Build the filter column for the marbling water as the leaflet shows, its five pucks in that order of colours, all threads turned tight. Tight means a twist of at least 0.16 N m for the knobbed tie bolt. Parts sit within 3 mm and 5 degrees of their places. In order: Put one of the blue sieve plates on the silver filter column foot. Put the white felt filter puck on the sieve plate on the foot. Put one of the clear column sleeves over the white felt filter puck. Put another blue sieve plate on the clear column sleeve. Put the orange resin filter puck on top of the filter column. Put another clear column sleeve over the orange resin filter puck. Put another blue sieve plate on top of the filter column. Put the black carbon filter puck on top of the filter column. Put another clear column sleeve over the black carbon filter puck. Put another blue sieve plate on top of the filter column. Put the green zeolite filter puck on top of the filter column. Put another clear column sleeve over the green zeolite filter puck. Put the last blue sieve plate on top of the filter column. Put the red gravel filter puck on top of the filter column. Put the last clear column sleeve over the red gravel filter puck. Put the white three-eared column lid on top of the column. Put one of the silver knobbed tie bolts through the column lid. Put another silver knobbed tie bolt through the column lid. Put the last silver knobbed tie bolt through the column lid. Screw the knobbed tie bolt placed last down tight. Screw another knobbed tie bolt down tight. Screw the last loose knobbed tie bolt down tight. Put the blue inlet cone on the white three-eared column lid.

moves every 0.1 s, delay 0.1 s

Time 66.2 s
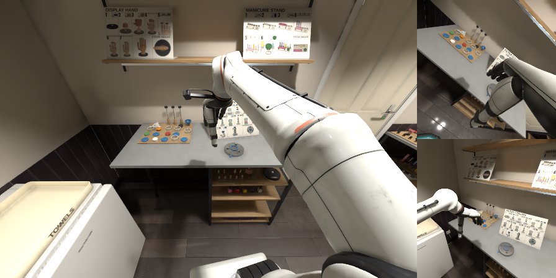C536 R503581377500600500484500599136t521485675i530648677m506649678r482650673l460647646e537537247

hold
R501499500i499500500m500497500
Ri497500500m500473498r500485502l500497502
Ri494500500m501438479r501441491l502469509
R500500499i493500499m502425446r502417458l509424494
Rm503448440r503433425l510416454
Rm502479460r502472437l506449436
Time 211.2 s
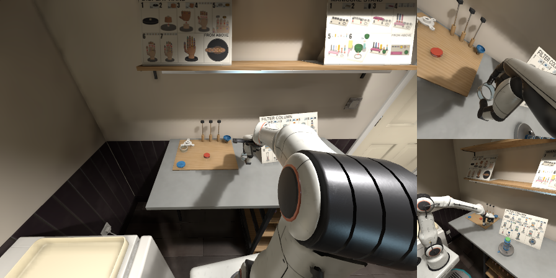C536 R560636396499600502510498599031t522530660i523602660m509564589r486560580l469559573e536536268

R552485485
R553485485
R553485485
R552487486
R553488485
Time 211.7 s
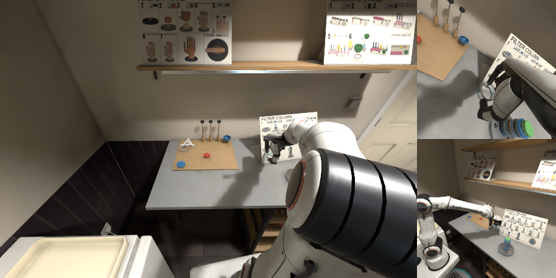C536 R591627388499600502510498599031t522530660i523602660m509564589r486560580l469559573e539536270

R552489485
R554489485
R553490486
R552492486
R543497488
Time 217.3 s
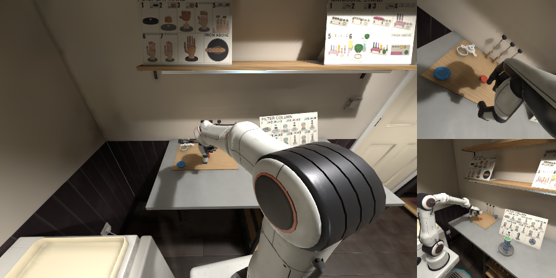C536 R489639400501600502504498600038t522525666i521607667m508562606r486557594l470555584e528537276

R439508509
R442508509500499501500
R447509508501498501500
R460509506
R475508504
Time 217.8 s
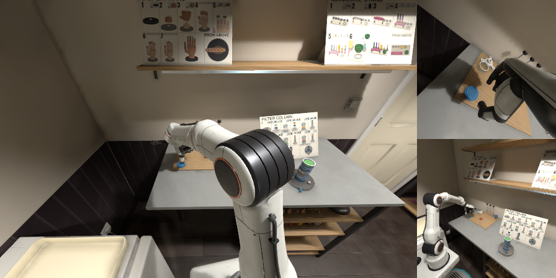C536 R459644405502600502502498600038t522525666i521607667m508562606r486557594l470555584e516542289

R489504502
R497501501
hold
R502499499500500501500
hold
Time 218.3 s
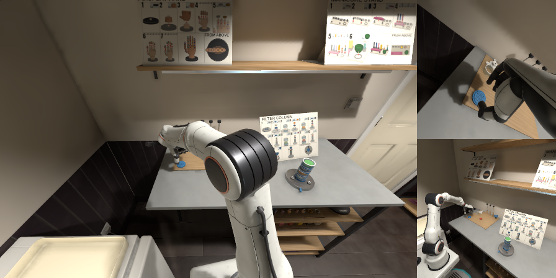C536 R456646406500600503502497600038t522525666i521607667m508562606r486557594l470555584e514543291

hold
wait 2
R502498499
R503498499
hold
hold
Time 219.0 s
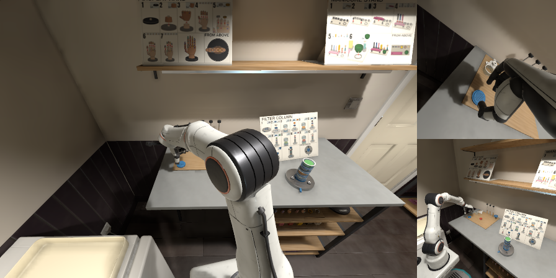C536 R456646406500600503502497600038t522525666i521607667m508562606r486557594l470555584e514543291

hold
R501503499t500504494i500497494
R501507499t500504499i500497499m501500499r500500499
R501509499t500501497i500499497m501500500
R501509499t500501500i500498500
R502509499t500504498i501495498m500500497r500501497l500500498
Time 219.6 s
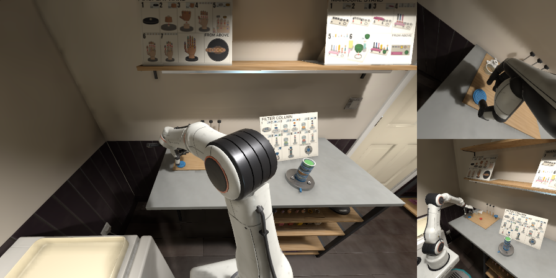C536 R456649406500600503502497600033t522529662i522604664m509562605r486557594l470555584e513544292

R502509499t500501500i500499500m499500500r500501500l500500501
R501508499t500503499i500498499m500500499r500500499l500500499
R501508499t501505499i501496499m500500495r500500496l501501496
R501509499t500498499i499503500m500500501r500500501l500500501
R501508499t500496499i499504499l500500502
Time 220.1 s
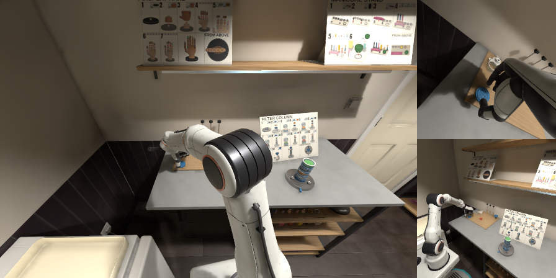C536 R456654406500600503502497600025t522534661i523599662m509562601r486557590l470556581e512545294

R501508499i500504499r500500503
R501508499i500501499r500500501
R501508499
R501506499
R501504499
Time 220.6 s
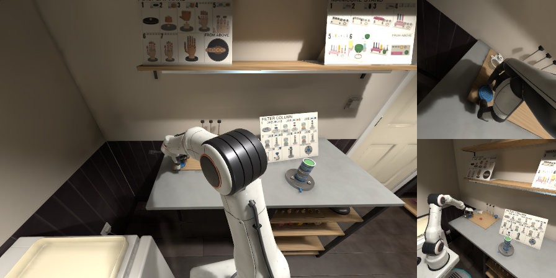C536 R456660406500600503502497600032t522529660i522604662m509562605r486557594l469556584e511546296

hold
hold
Rt501502495i501497495
Rt502505495i502495495
Ri501496496
Rt500501500i500501499
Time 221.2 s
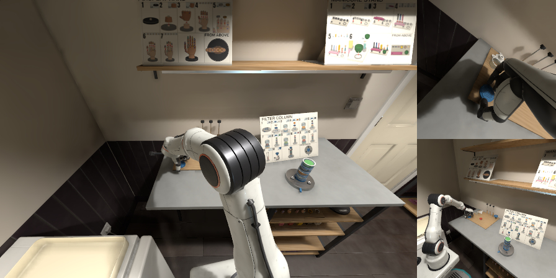C536 R456661405500600503502497600028t523532655i524601657m509562605r486557594l469556584e511546296

Rt499501502i500497499m500500499r500500499l501500499
R501497499t500506501i501493498m500500496r500500496l501501496
R501495499t500510499i501489497m500500495
R501492499m500500495r500500496l501501496
R501486499t501512494i502489496m500500496r500500496l501501497
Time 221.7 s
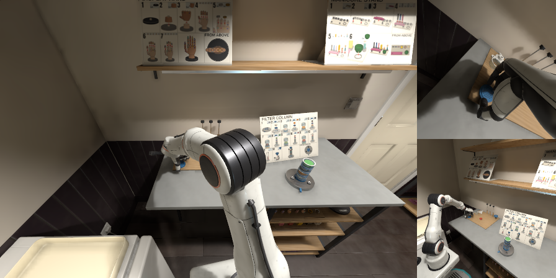C536 R456659405500600503502497600028t523532658i523600657m509562601r486557590l470557581e512546295

R503481499m500500496r500500496l501501497
R514480497m500500496r500501496l500501497
R527481496m500500496r500501496l500501497
R540485493m500500496r500501496l500501497
R549488491m500500496r499501496l500501497
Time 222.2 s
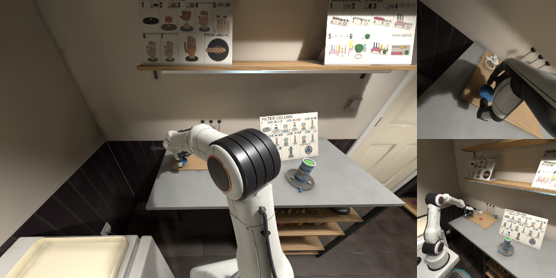C536 R464650404500600503502497600028t523531656i524600657m509562594r486558584l470559575e518541288

R554489491m500501496r499501497l500501497
R555489491
R554490491m500502498r500502499
R554490491
R554490491
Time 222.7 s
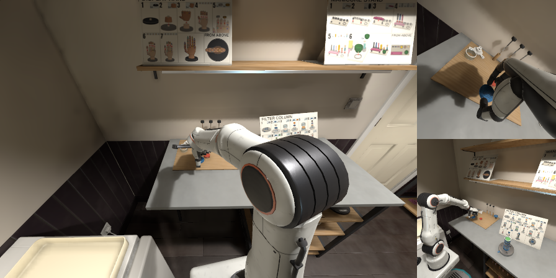C536 R492645400499600503502497600029t523531656i524600657m509564589r486560580l469560572e529537275

R553490491
R553489491
R553489491
R554490491
R555490491
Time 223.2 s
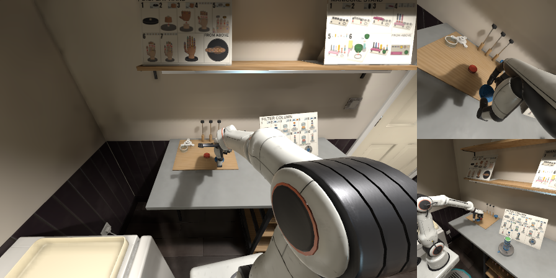C536 R521639395499600503502497600029t523531656i524600657m509564589r486560580l469560572e534536264

R554489491
R555489491
R553490491
R553490491
R554489491
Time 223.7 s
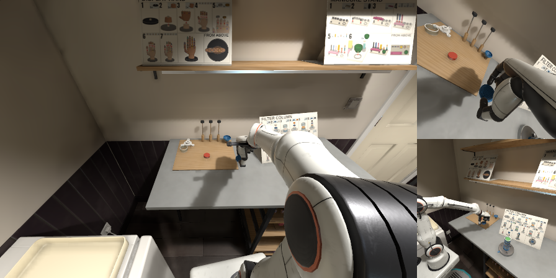C536 R553633390499600504502496600029t523531656i524600657m509564589r486560580l469560572e533536260

R554490491
R553490491
R553491491
R553491491
R553491491
